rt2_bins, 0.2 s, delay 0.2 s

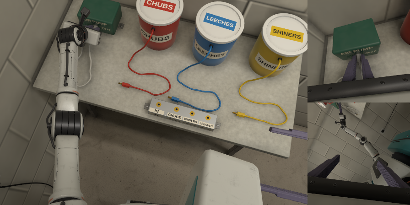R 268 -203 358, 16 99 -7, -91 12 -39, 128. L 790 360 49, 64 -6 -76, -21 -97 -10, 16. Base. Camera 123 62 1065, 35 3 -94, 9 -100 0

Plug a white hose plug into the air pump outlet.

0 132 129 127 128 129 128 0 128 127 127 138 121 129 255 128 128 128
